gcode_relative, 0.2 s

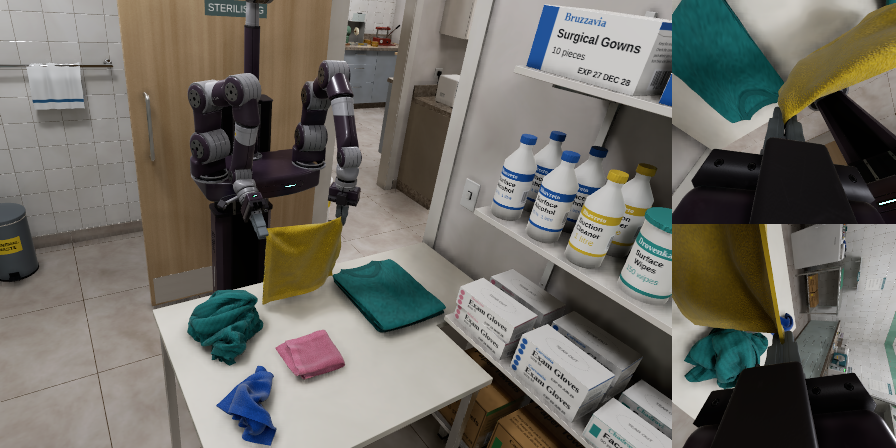R 381 -133 1087, 86 -1 -51, 51 0 86, 4. L 388 143 1086, -1 0 -100, -71 -71 1, 7. Base. Camera 1498 -624 1815, -73 49 -48, 51 86 10

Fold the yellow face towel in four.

T1 G91 G1 X21.0 Y-0.7 Z-20.7 A0.3 B1.7 C-0.1 S0.0
T2 G91 G1 X23.2 Y0.2 Z-14.5 A0.0 B0.0 C0.0 S5.9
